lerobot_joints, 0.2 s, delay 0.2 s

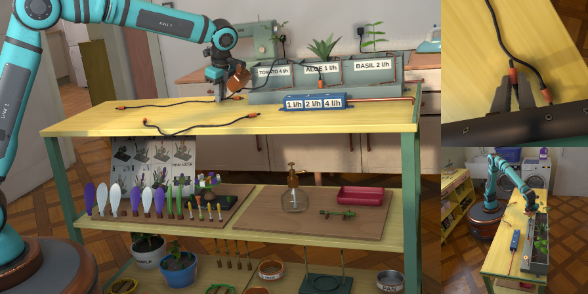R joints 65 24 88 20 71 59, 471 -695 789, 28 17 -95, 75 -65 10, 12. Camera -1193 -822 1154, 95 9 -31, 4 -99 -14
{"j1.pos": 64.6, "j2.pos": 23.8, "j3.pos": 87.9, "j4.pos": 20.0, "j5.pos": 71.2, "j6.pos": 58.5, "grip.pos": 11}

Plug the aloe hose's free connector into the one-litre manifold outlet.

{"j1.pos": 64.8, "j2.pos": 21.2, "j3.pos": 86.6, "j4.pos": 11.3, "j5.pos": 67.2, "j6.pos": 54.3, "grip.pos": 0}
